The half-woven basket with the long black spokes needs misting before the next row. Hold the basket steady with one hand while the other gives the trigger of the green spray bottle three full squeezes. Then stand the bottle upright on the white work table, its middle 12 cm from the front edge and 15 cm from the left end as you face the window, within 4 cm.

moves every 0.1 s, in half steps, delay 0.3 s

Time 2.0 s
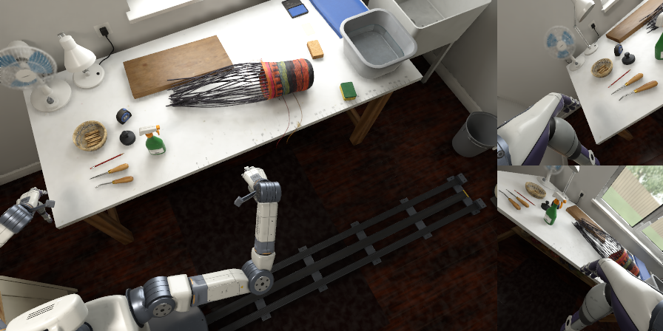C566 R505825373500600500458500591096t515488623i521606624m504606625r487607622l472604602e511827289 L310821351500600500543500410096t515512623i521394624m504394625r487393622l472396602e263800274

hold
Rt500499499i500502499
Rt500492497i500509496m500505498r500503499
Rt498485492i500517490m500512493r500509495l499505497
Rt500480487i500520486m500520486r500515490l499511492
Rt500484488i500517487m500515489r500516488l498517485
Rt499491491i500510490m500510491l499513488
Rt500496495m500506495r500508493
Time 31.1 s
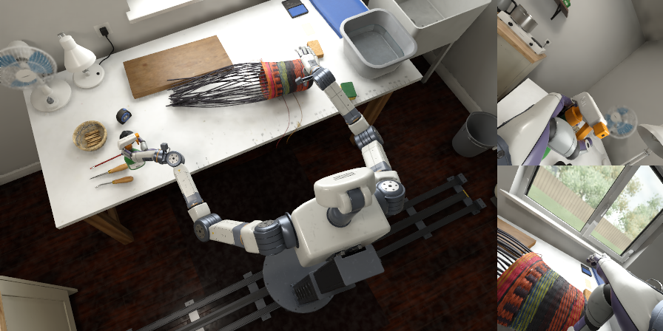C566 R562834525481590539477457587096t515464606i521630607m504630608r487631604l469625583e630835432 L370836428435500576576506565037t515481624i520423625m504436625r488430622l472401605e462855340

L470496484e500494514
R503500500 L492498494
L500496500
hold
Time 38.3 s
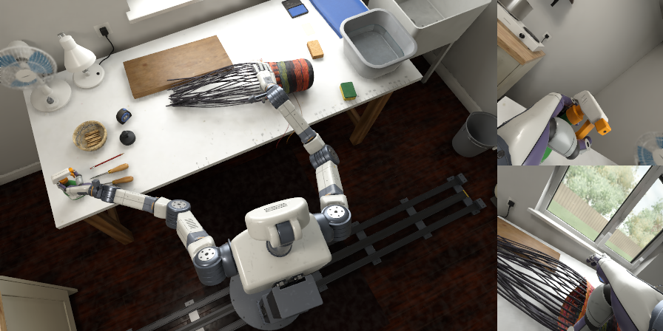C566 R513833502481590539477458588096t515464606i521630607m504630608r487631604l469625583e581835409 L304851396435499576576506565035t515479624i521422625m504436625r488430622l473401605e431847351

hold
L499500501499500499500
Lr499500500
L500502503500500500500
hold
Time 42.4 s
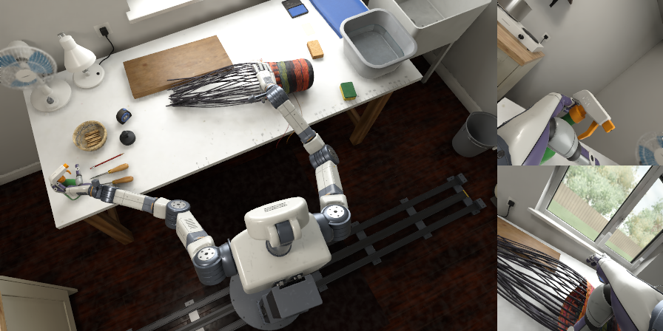C566 R512833502481590539477458588096t515464606i521630607m504630608r487631604l469625583e581835409 L304851396435500576576507564096t515512623i521405627m504394625r488393622l472395602e431847351

Li500501500
hold
Li500502501
Li500502501
Li500503501
hold
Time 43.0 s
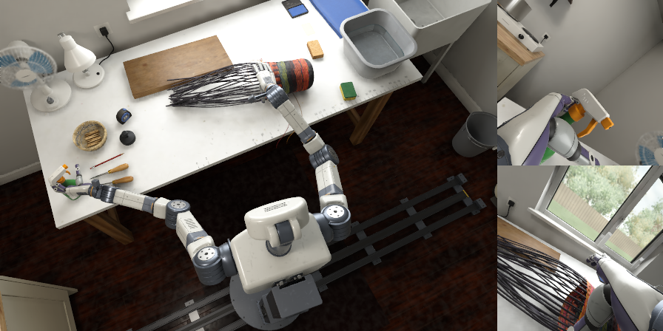C566 R512833502481590539477458588096t515464606i521630607m504630608r487631604l469625583e581835409 L304852396435500576576507564096t515512623i521402626m504394625r488393622l472395602e431847351

hold
hold
Li500501500
Li499500500
hold
hold
Li501500500
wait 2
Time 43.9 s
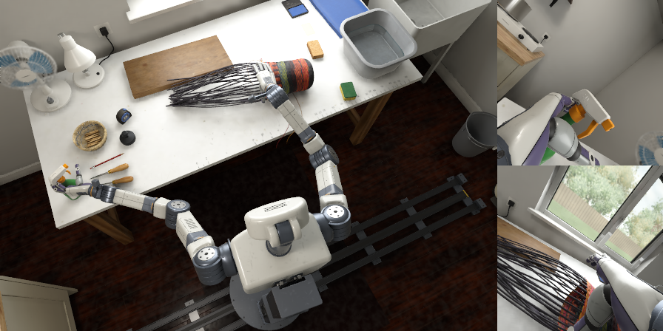C566 R512833502481590539477458588096t515464606i521630607m504630608r487631604l469625583e581835409 L304851396435500576576507564096t515512623i521403626m504394625r488393622l472395602e431847351

hold
hold
hold
Li499500500
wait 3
L499506499501500499500
L499512499503500497500
L499512499503500497500
Li501501500
hold
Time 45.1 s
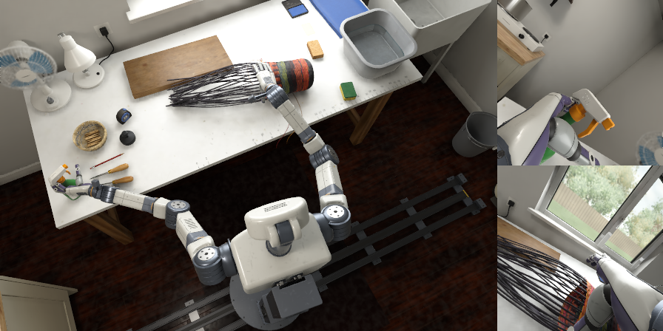C566 R512833502481590539477458588096t515464606i521630607m504630608r487631604l469625583e581835409 L304852396435500576576506564096t515512623i520402626m504394625r488393622l472395602e430847351

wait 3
L499500501i500501500
L499502504i499502500l500501501
hold
Li499502501
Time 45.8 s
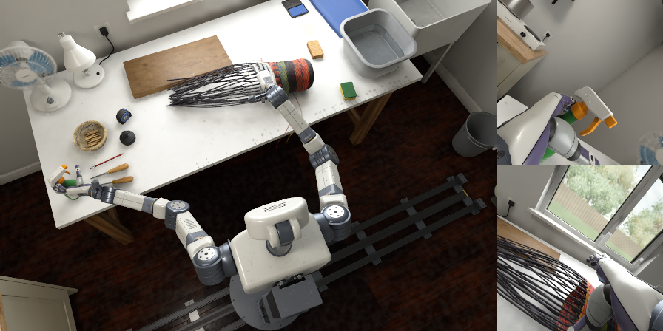C566 R512833502481590539477458588096t515464606i521630607m504630608r487631604l469625583e581835409 L303853396435500576576505564096t515512623i521402626m504394625r488393622l472395602e430847351

L500500500i500495500
Li501492499
Li501492498
L499502499
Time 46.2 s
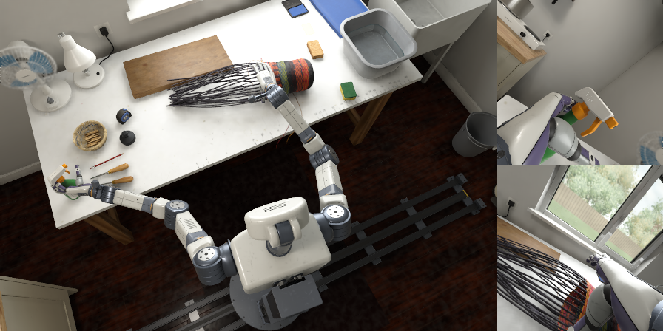C566 R512833502481590539477458588096t515464606i521630607m504630608r487631604l469625583e581835409 L303853396435500576576505564096t515512623i520403626m504394625r488393622l473396603e430847351

L494504497l499499500
L493504496
hold
Ll499500500
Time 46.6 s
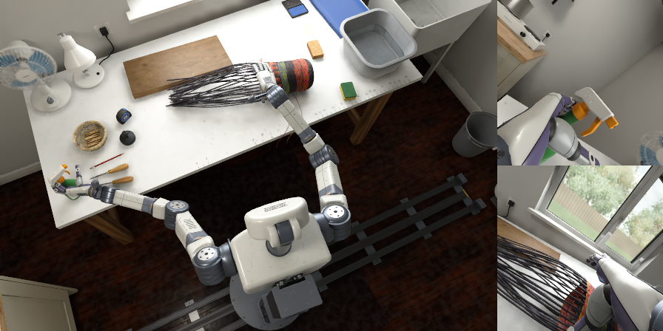C566 R512833502481590539477458588096t515464606i521630607m504630608r487631604l469625583e581835409 L303853396435500576576505564096t515512623i521395624m504394625r488393622l473396603e430847351

hold
Ll500501501
Ll500500501
hold
L499500499
Ll500499500
hold
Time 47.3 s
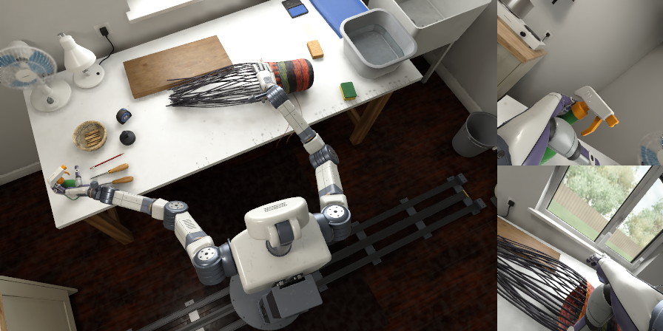C566 R512833502481590539477458588096t515464606i521630607m504630608r487631604l469625583e581835409 L302854395435500576576505564096t515512623i521394624m504394625r488393622l472396602e429847350

hold
L506500494
L511500486
L522502473
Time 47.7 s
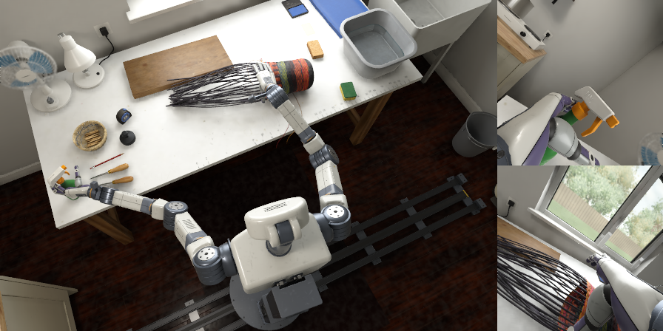C566 R512833502481590539477458588096t515464606i521630607m504630608r487631604l469625583e581835409 L302854395435500576576505564096t515512623i521394624m504394625r488393622l472395602e429847350

L532500464
L539502457
L540500452
L539502454
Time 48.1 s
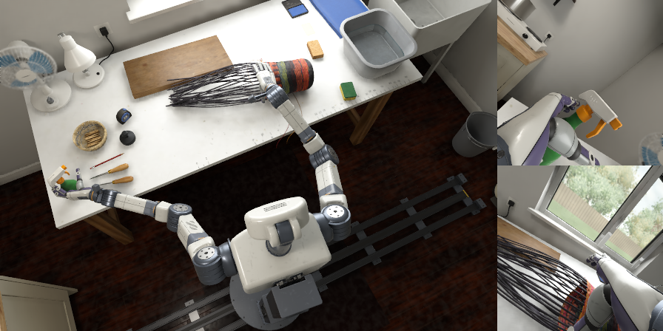C566 R512833502481590539477458588096t515464606i521630607m504630608r487631604l469625583e581835409 L305854391435500576576505564096t515512623i521394624m504394625r488393622l472396602e432851349

L536502459
L524500471
L516500482
L506500492
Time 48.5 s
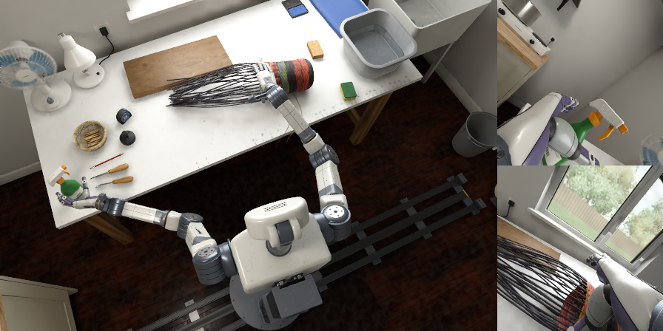C566 R512833502481590539477458588096t515464606i521630607m504630608r487631604l469625583e581835409 L314854381435501576576505565096t515512623i521394624m504394625r488393622l472396602e442862343

hold
L500500500
hold
hold
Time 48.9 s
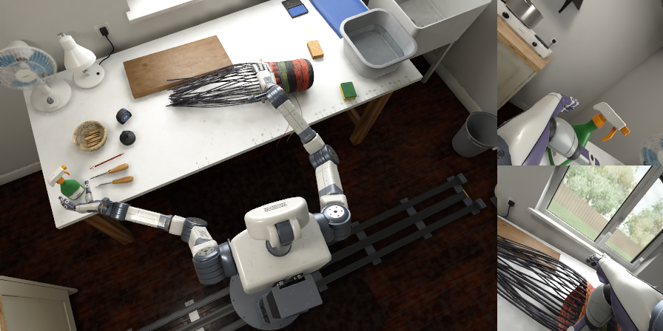C566 R512833502481590539477458588096t515464606i521630607m504630608r487631604l469625583e581835409 L317854378435500576576505564096t515512623i521394624m504394625r488393622l472396602e446866339

hold
hold
hold
hold
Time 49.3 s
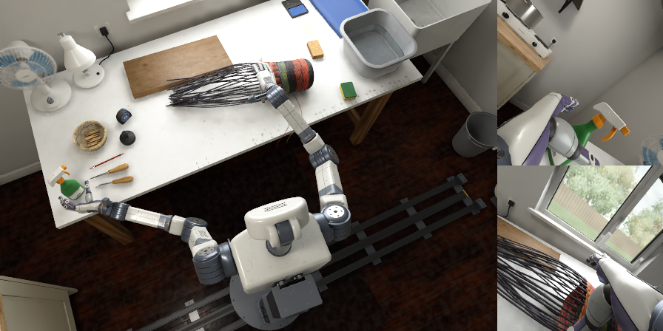C566 R512833502481590539477458588096t515464606i521630607m504630608r487631604l469625583e581835409 L317854378435500576576505564096t515512623i521394624m504394625r488393622l472396602e446866339

hold
hold
